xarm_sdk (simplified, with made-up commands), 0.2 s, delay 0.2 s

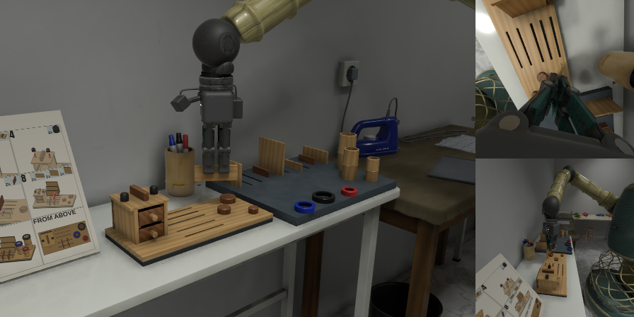R 651 146 107, 0 -1 -100, 78 -63 1, 3. Camera 20 766 377, 65 -71 -28, -73 -68 2
arm.set_servo_cartesian([651.3, 145.8, 106.8, 179.7, 0.3, 50.9])
arm.set_gripper_position(26)

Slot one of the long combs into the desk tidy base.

arm.set_servo_cartesian([614.0, 222.6, 84.2, 180.1, 0.3, 79.3])
arm.set_gripper_position(1)
